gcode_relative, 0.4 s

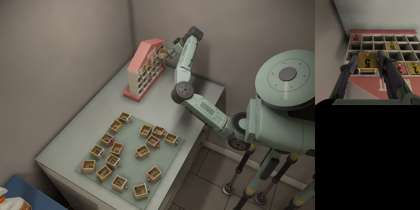R 699 -463 232, 60 -15 -79, 24 97 0, 49. Base. Camera 431 787 1255, 18 -62 -76, -97 -26 -1

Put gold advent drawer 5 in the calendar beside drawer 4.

G91 G1 X31.9 Y-7.7 Z-1.1 A0.0 B0.0 C0.0 S40.1
